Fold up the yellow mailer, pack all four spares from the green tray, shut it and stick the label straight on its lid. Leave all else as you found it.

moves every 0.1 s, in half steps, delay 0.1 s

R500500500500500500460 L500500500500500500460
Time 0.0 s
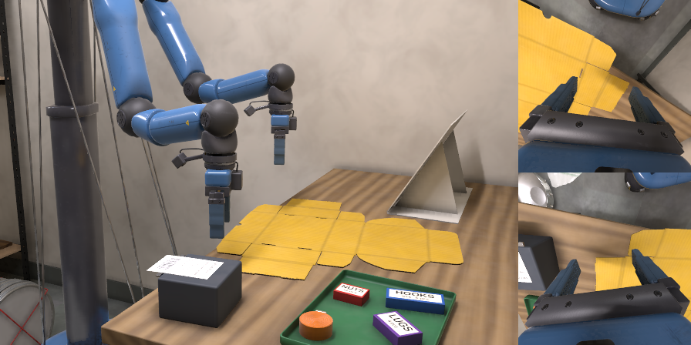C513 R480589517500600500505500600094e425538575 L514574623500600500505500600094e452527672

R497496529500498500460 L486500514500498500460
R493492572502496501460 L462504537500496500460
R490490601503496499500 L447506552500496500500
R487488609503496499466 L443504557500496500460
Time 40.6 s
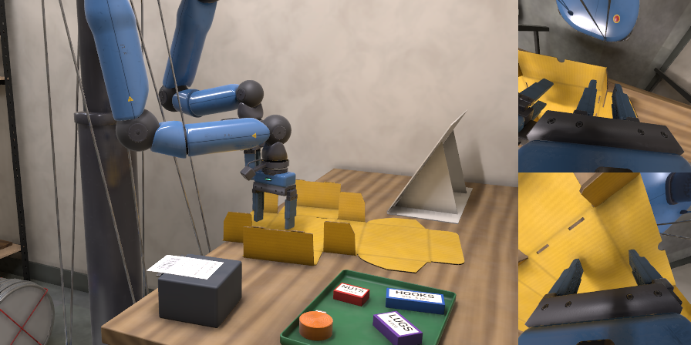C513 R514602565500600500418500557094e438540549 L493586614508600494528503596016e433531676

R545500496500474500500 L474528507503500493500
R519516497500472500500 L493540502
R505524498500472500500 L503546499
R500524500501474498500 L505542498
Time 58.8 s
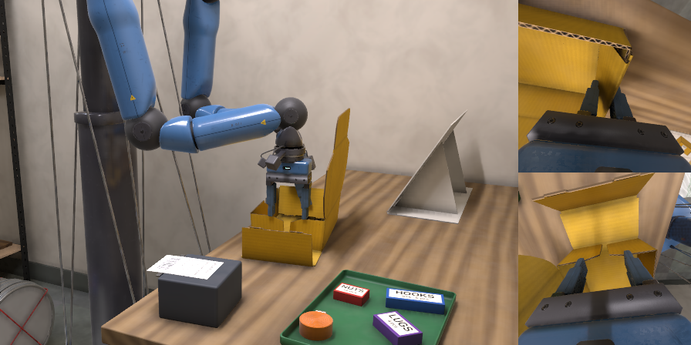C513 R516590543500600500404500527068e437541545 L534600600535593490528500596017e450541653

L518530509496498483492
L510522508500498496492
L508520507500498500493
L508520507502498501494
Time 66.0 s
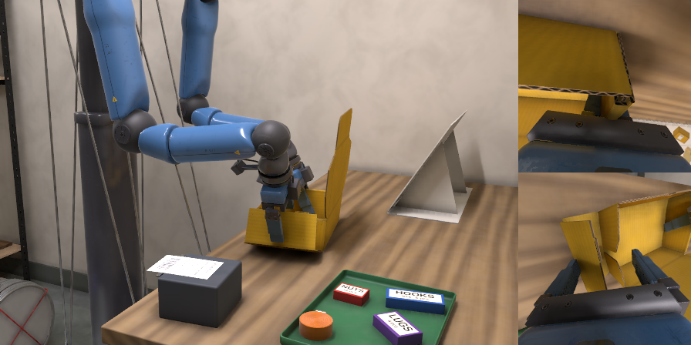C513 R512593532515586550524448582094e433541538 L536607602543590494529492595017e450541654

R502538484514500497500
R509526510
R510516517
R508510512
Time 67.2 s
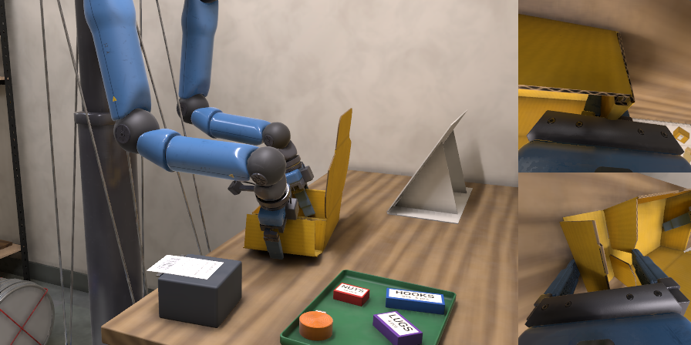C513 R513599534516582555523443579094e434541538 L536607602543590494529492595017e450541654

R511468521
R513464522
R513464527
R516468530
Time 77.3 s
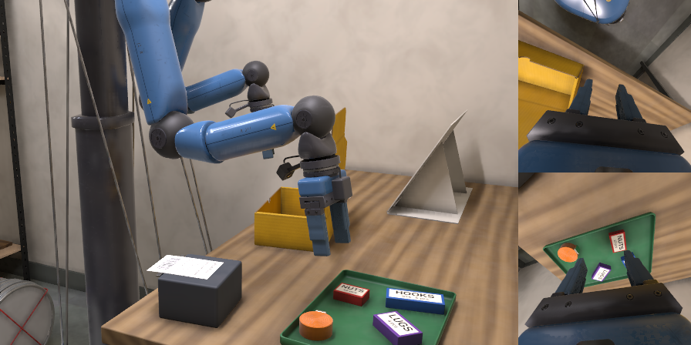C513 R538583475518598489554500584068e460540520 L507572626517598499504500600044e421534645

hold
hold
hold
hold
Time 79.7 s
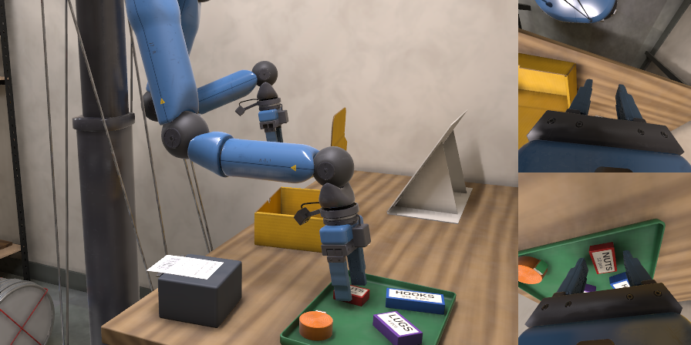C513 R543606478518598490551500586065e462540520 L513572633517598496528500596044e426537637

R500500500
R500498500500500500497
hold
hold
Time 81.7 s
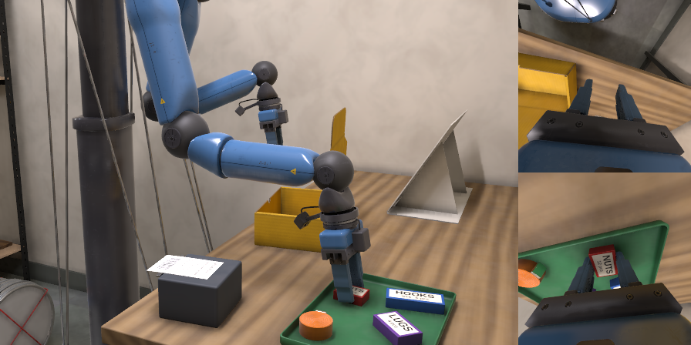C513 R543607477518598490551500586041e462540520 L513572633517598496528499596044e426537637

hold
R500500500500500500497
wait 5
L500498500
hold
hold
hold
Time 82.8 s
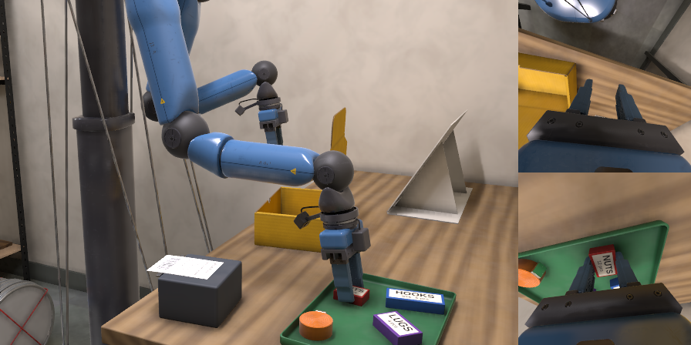C513 R543607477518598490551500586039e462540520 L513572633517598496528499596044e426537637

R500454500
R499408502
R496396505
R489404511
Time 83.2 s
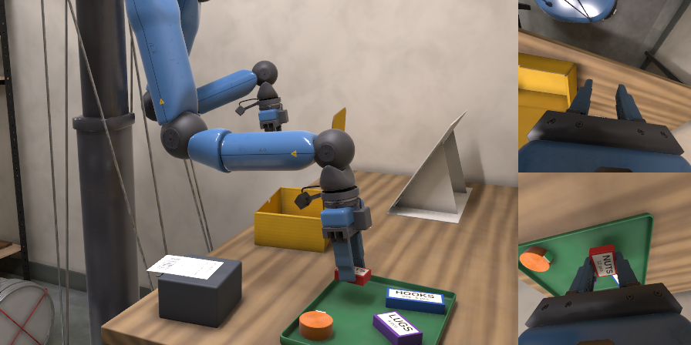C513 R543592478518598490551500586039e461540520 L513572633517598496528499596044e426537637

R477426525500496500500
R463450544500494500500
R447476563500494500500
R434492575500492500500
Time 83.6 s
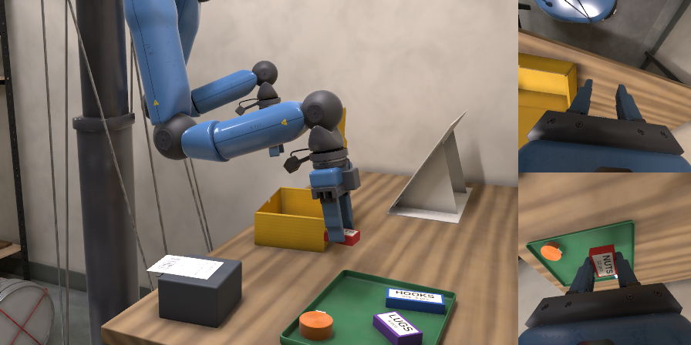C513 R535580487519598490548500588039e453542525 L513572633517598496528499596044e426537637

R430500580500490500500
R429500582500490500500
R430502580501492503500
R432502581501492503500
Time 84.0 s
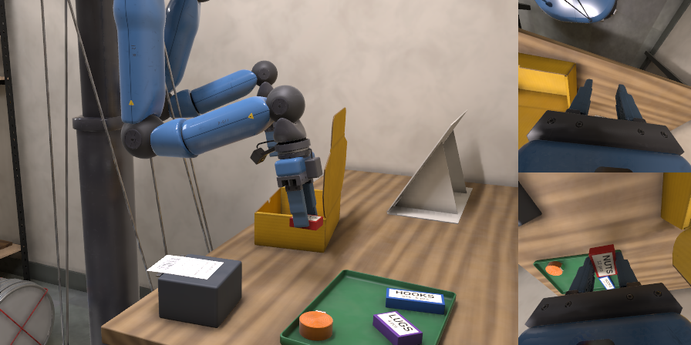C513 R519580505519598491542500591039e434542532 L512572633517598496528499596044e426537637

R442502582502492501500
R454502583502492501500
R475502585500492500500
R497502585501492498500
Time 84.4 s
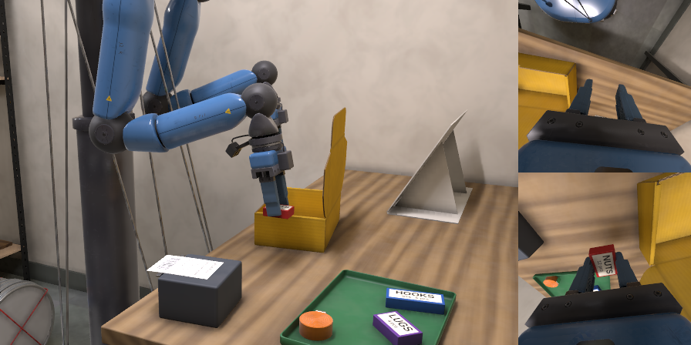C513 R509580521519598492537501593039e422540532 L512572633517598496528499596044e426537637

R519504587502494501500
R539504591502494501500
R554502592
R558500592502496501500 L500500500
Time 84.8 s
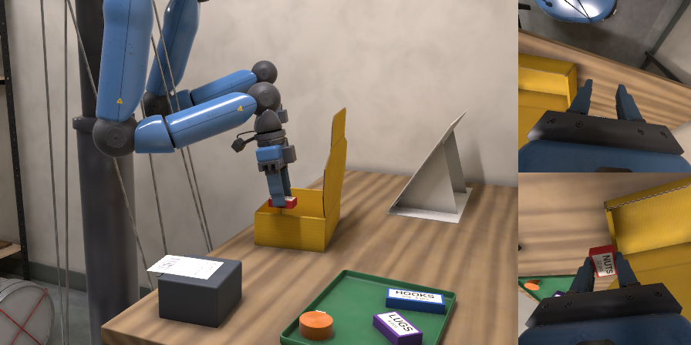C513 R515581540520598492532501595039e425541526 L512572633517598496528499596044e426537637

R560500593502494501500
R561502591
R560504588503496499500
R553512579503496499500
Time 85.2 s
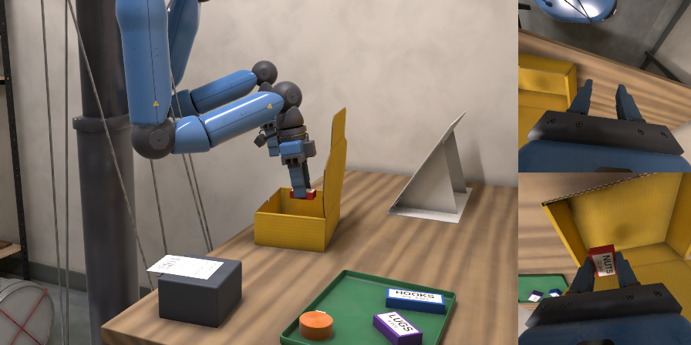C513 R529582563520598494529500596039e448542532 L512572633517598496528499596044e426537637

R533546552500496500500
R515580523500498500500
R504592506
R501590498
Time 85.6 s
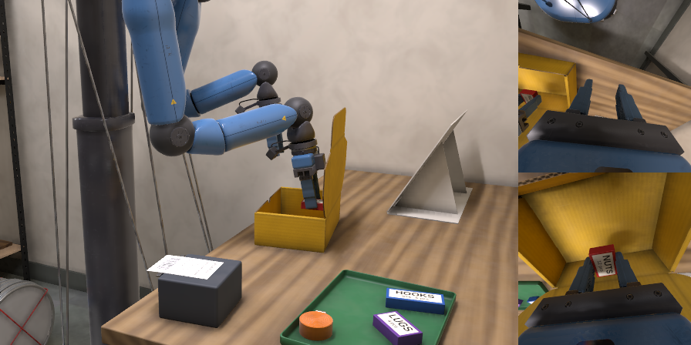C513 R534597570520598494528501596039e452542535 L513572633517598496528499596044e426537637

R501570498
R500544500
R500520500
R500506500
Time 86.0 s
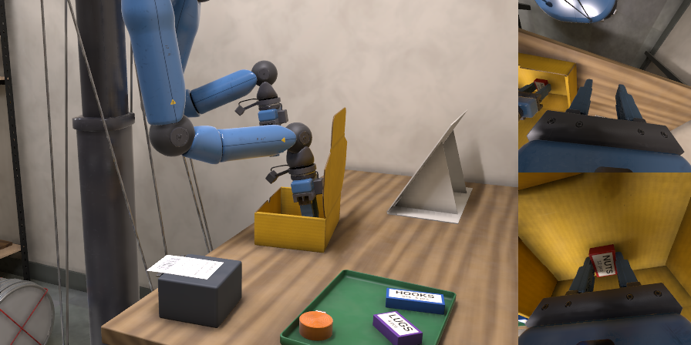C513 R534608570520598494528500596039e452542535 L512572633517598496528499596044e426537637

hold
hold
R500502500500500500509
hold
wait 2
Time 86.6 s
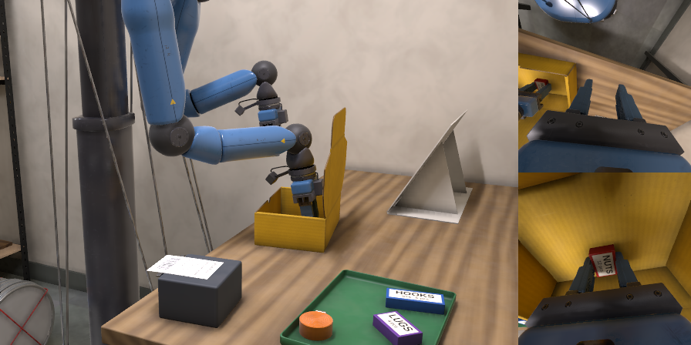C513 R534608570520598494528500596043e452542535 L512572633517598496528499596044e426537637

hold
hold
R500474500
R500432500
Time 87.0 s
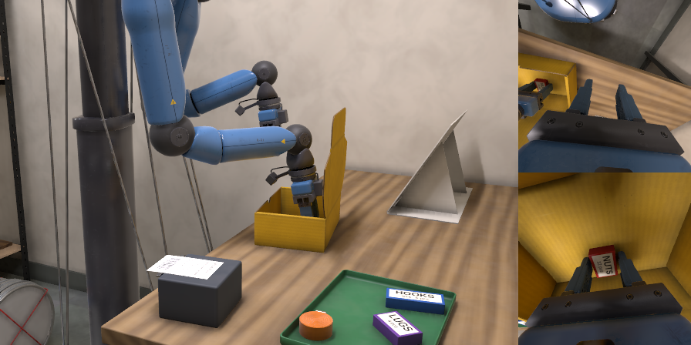C513 R534607570520598494528500596048e453542535 L512572633517598496528499596044e426537637

R500404500
R500398500
R493412486500500500540
R479436466500502500500
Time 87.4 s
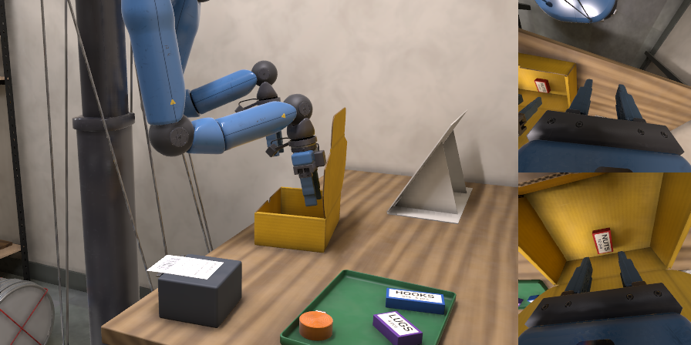C513 R533585569520598495527500596048e452542535 L512572633517598496528499596044e426537637

R464464443500504500500
R453486423499504502500
R446498412499506502500
R445502412498506499500
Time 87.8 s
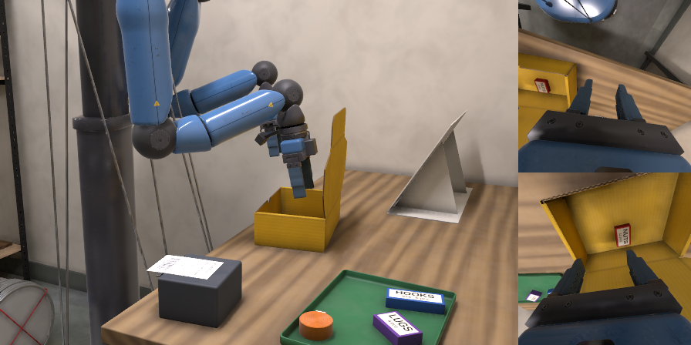C513 R525580556520598494530500595084e444542530 L512572633517598496528500596044e426537637

R444502413498506499500
R446500414
R453500413500506500500
R462502410500506500500
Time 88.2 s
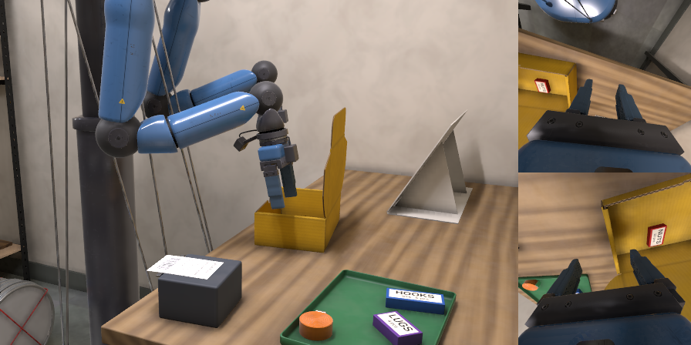C513 R512580533520598494535499594088e423540527 L512572633517598496528500596044e426537637

R472502407497506501500
R485502406497508501500
R499502405498508499500
R513502402498508499500
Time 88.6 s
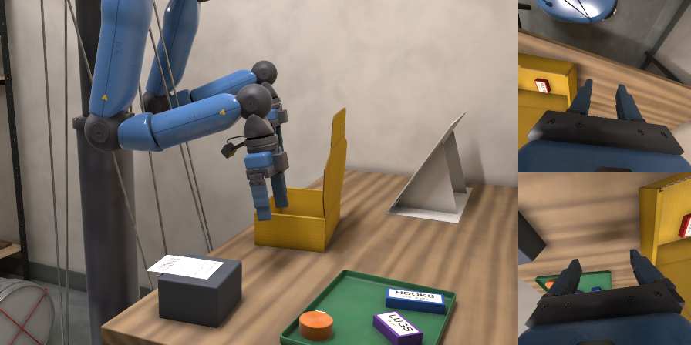C513 R508581513519598492539499592088e420540535 L512572633517598496528499596044e426537637

R523502399497508501500
R525502398497508501500
R528502397500508500500
R528502397500508500500
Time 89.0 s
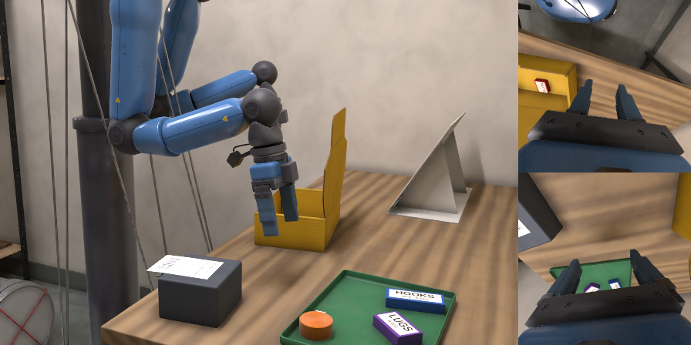C513 R513581491519598492545499590088e434542534 L512572633517598496528499596044e426537637

R527502399497508501500
R527502399497508501500
R527500399498510499500
R527500399498510499500
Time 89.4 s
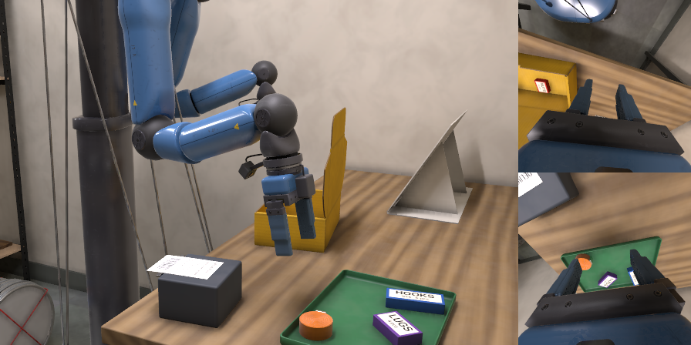C513 R518582468518598490550500586088e448542525 L512572633517598496528499596044e426537637

R526500401500508500500
R525500404500508500500
R518500427
R508500462498502499500
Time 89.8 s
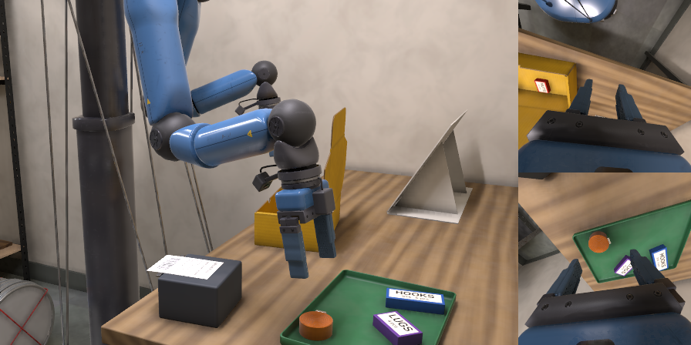C513 R523582448517598489555499584088e459539512 L513572633517598496528499596044e426537637

R503500488498502499500
R501498498
hold
hold
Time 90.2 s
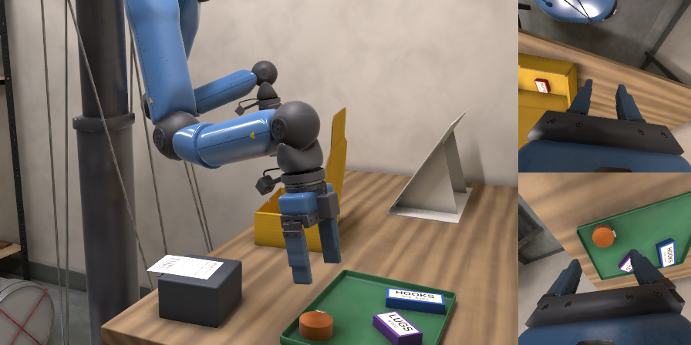C513 R524582447518598489556500583088e460539511 L512572633517598496528499596044e426537637

hold
R501542503500484500497 L503500499
R500580504500472500500 L504500500
R500588504500474500500
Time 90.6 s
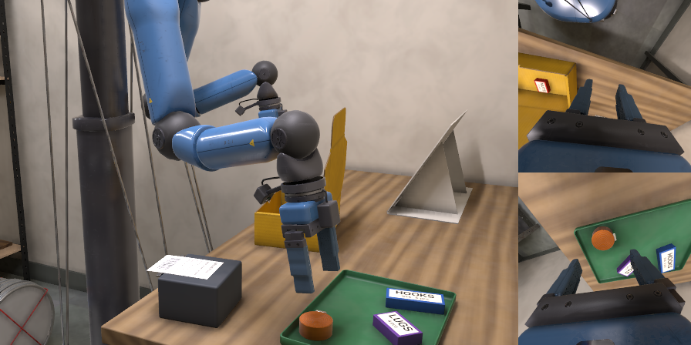C513 R524589447518598490549500587088e460539511 L513572633517598496528499596044e426537637

R501576503500480500500 L502498501
R500564500500488500497
R500552500
R499530502498500499497 L500500500
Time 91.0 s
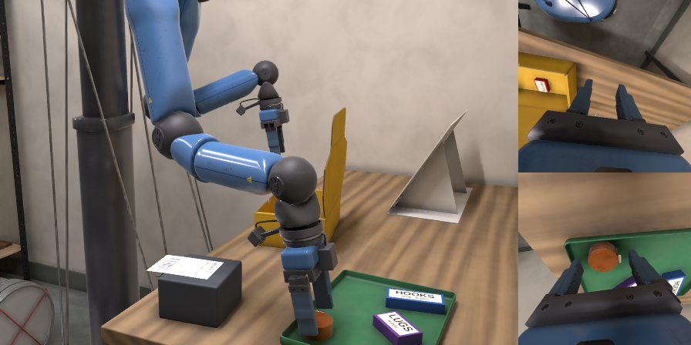C513 R524606447519598493537500593083e460539511 L513572633517598496528499596044e427537637

hold
R499498502500500500497
R500498500
R501500498500500500497
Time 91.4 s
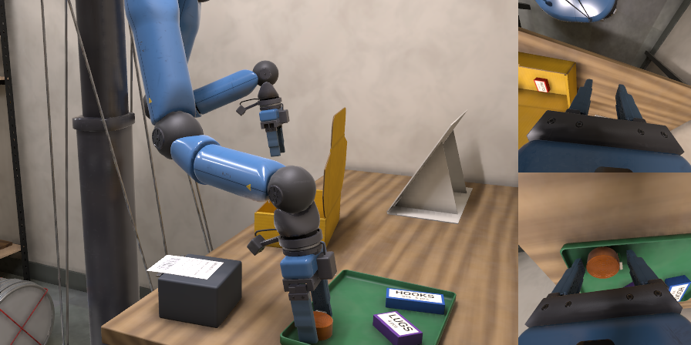C513 R524607448519598492537500593077e460539511 L513572633517598496528499596044e427537637

hold
R500498500500500500497
hold
R499500502500500500497
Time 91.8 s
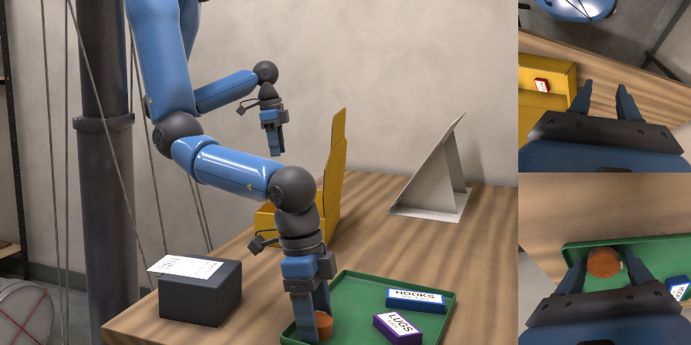C513 R524607447519598492537500593071e460539511 L513572633517598496528499596044e427537637

hold
R500500500500500500497
hold
R500498500500500500497
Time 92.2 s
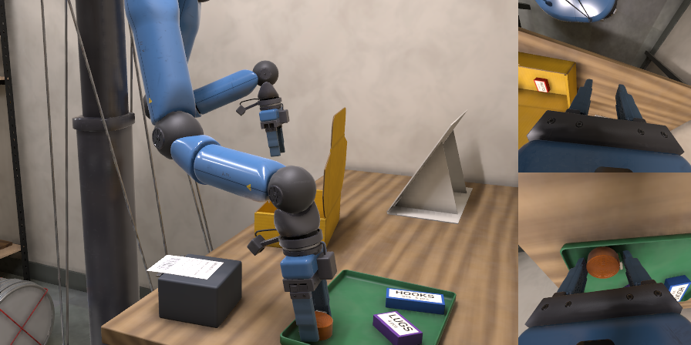C513 R524607448519598492537500593065e460539511 L513572633517598496528499596044e427537637

hold
R500500500500500500497
hold
R500500500500500500497
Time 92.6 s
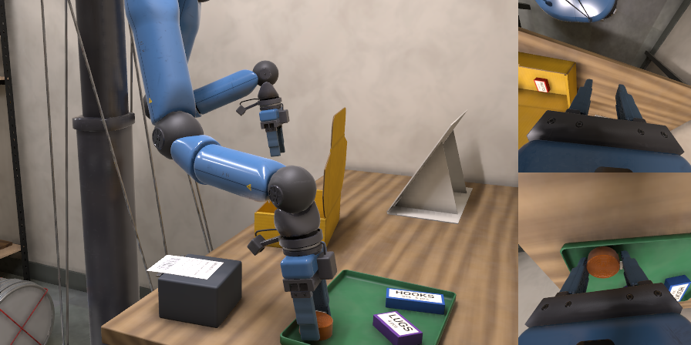C513 R524607448519598492537500593057e460539511 L513572633517598496528499596044e427537637

hold
R500500500500500500497
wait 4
R500452500
R500406500
R498394506
R496404516
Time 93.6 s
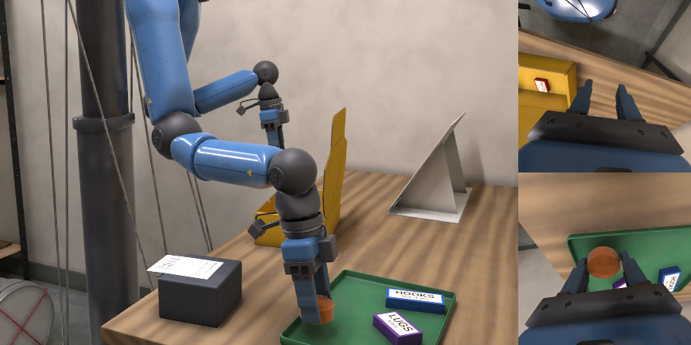C513 R524595448519598492537500593057e459539512 L513572633517598496528499596044e427537637

R491424535
R486450557500498500500
R478476582
R474492599500496500500
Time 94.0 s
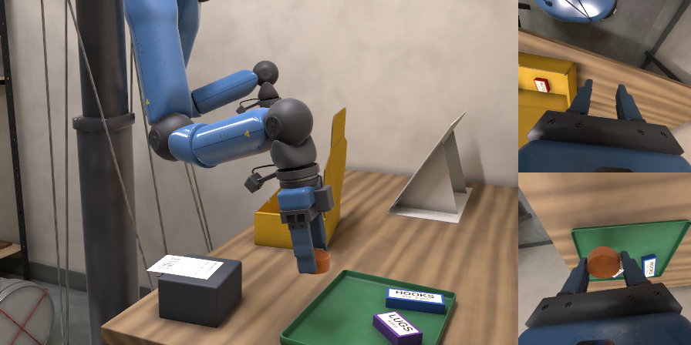C513 R522580457520598492536500593057e453541519 L513572633517598496528499596044e427537637

R473500606
R473502606502498501500
R473502606502498501500
R474502604500496500500
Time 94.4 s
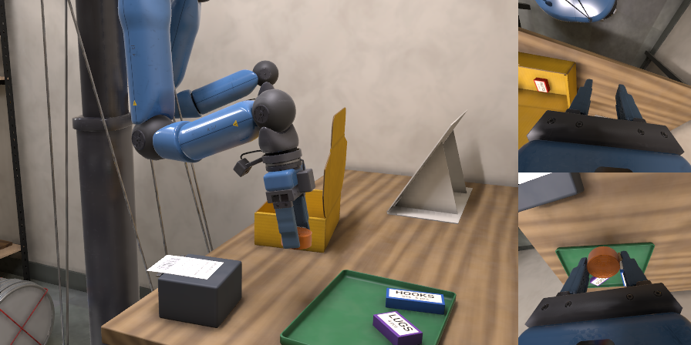C513 R516580478519598492535501594057e443542529 L513572633517598496528499596044e427537637

R474502604
R473500606503496499500
R473500606
R478502605502498501500
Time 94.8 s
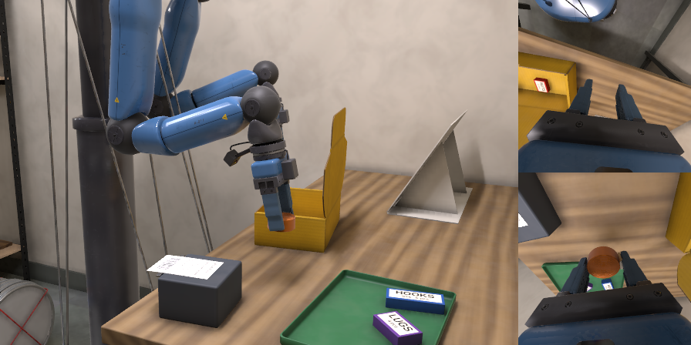C513 R510580504520598493532501595057e423540536 L513572633517598496528499596044e427537637

R486502606502498501500
R495502606502496501500
R506502605
R514502607503498499500
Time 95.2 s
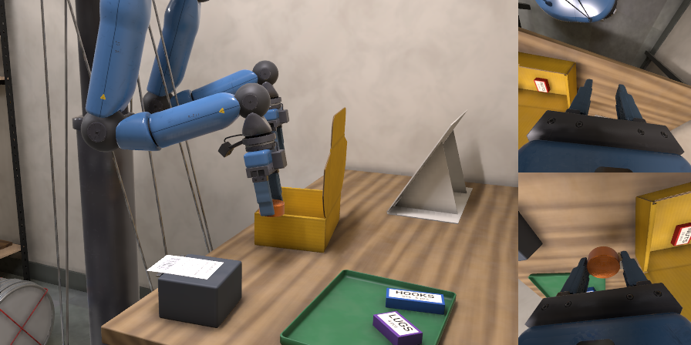C513 R507581527519598493530501595057e418539527 L513572633517598496528499596044e427537637

R522502608
R528502610502498501500
R528502610
R528502608500498500500
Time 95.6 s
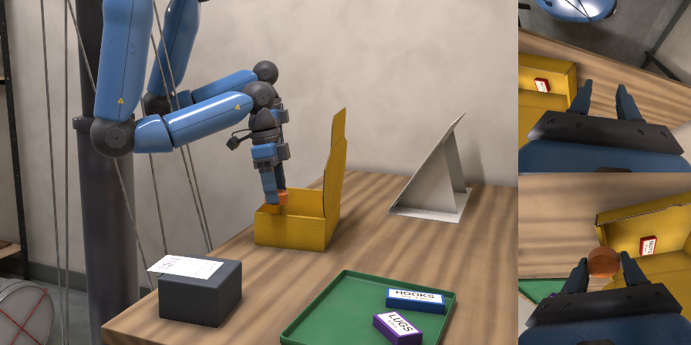C513 R512581551520598493529501596057e431542524 L513572633517598496528499596044e427537637

R530504604500496500500
R526512596
R517544565
R507578531
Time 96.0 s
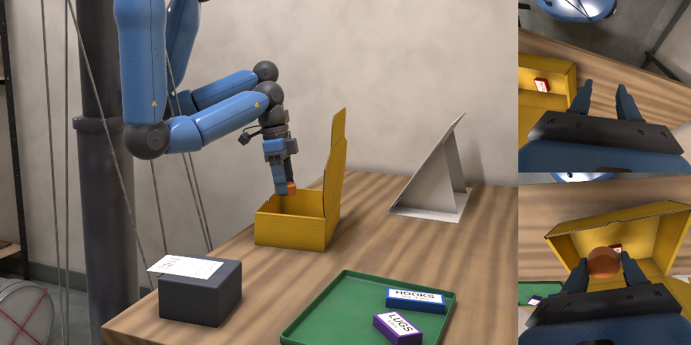C513 R517584572520598493528501596057e443542530 L513572633517598496528499596044e427537637

R503594510
R502592501503500499500
R501572498
R501546498
